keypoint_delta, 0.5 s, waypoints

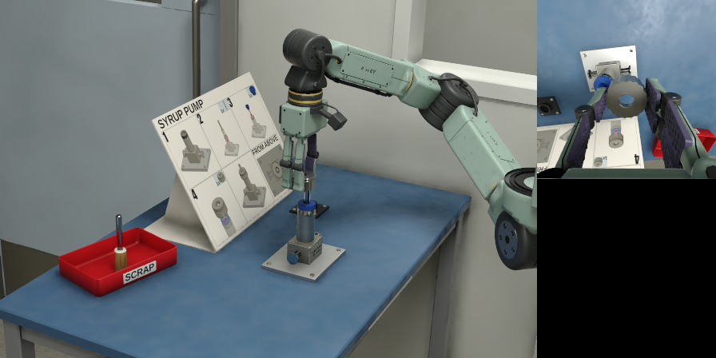R 78 647 1581, 0 100 -1, -57 -1 -82, 48. Camera 852, 1 38 92, 100 -2 0

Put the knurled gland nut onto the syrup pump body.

R514544542479499501523500500
